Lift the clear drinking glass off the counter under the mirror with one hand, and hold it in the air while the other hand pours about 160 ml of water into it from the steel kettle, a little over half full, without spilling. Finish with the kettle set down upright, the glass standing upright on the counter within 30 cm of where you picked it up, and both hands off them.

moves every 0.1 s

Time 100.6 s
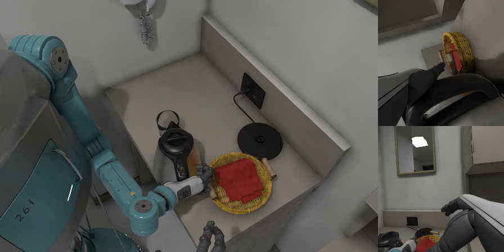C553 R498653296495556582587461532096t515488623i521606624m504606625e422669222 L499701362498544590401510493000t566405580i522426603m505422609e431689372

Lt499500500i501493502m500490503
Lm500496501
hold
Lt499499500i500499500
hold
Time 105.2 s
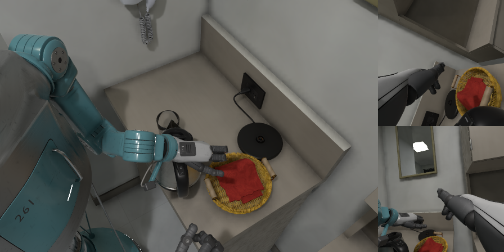C553 R497657296492550586586459531000t564596580i523580604m505584611e418673225 L511684362524591533404527498000t564405580i523420605m505416611e433689386

R496519504509495500500 L528490535473502499500e509494533
R495520505510495500500 L526492533473502500500e504495523
R495519506510495501500 L524492531472502501500e504494522
R496518507510494502500 L522493531472501501500e505494518
R496517507510494502500 L520494530472500501500
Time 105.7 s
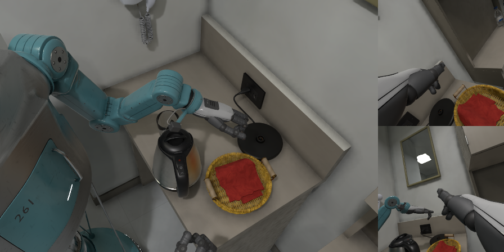C553 R494667300483533593583454531000t564596580i523580604m505584611e415680233 L524680378524596484403522488000t564405580i523420605m505416611e437686400

R497516508510494503500 L517496527472500502500
R497514510509494504500 L514497525473501503500
R498511512508494505500 L510498523473500504500
R499508514507494507500 L505499521473500505500
R500507516506494508500 L500501519473499506500
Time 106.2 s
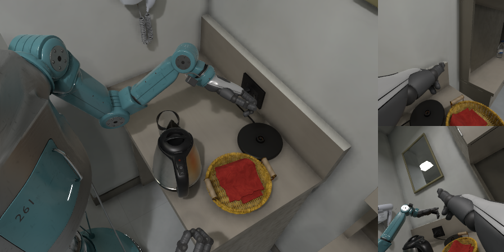C553 R492673305471516594583455533000t564596580i523580604m505584611e417683242 L531677389517577439402507481000t564405580i523420605m505416611e441684403

R501506518505495509500 L491503518474498507500
R502505520503495510500 L481506517475498508500
R502504521501497510500 L467509516478496508500
R503504522499498511500 L455511516483494507500
R504505523498499511500 L447512517491493506500
